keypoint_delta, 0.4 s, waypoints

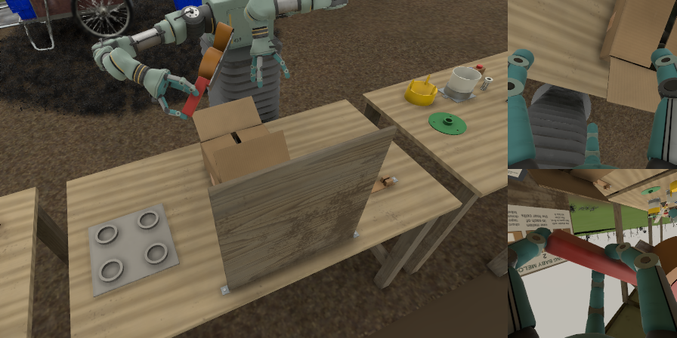R -207 560 826, 89 39 -22, 42 -58 70, 55, tips 0 -61 146, 19 15 148, -12 17 147. L 35 640 1064, 14 92 -36, -32 -30 -90, 142, tips 0 82 147, 71 -41 147, -71 -41 147. Base. Camera 921, -2 73 68, 100 2 0

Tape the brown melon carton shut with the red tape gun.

R395528470490429442486452419t500522500i454485466m539480467 L398516484454439472528493405t500501500i500500501m500500500 B500500500
